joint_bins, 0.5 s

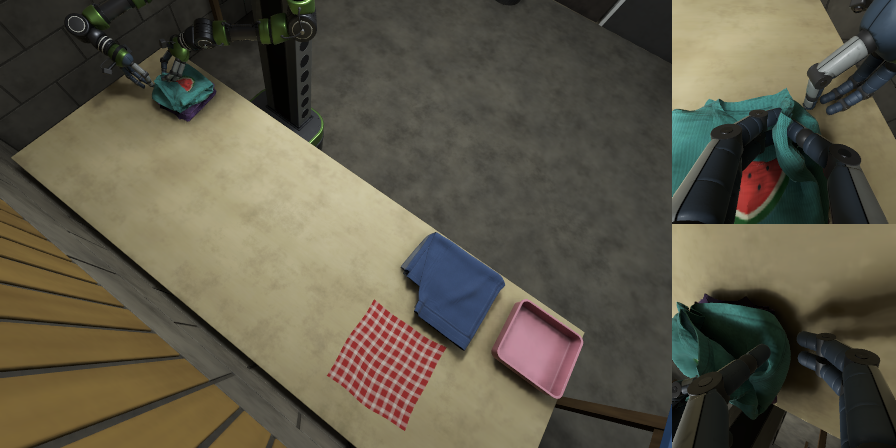R joints 12 14 66 59 -109 72, 487 -165 62, -14 40 -90, 18 -89 -43, 28, tips 0 -23 146, 12 22 147, -12 22 147. L joints -48 -13 99 18 -25 99, 432 -95 102, 76 -13 -64, -16 -99 1, 0, tips 0 7 145, 12 -8 148, -12 -8 147. Torso joints 721. Base. Camera 835 937 1113, -32 -15 -93, -62 78 8

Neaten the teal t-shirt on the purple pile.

127 130 113 129 134 118 56 128 128 128 128 128 128 128 128 128 128 128 128 128 128 128 0 128 128 128 128 128 128 128 128 128 128 128 128 128
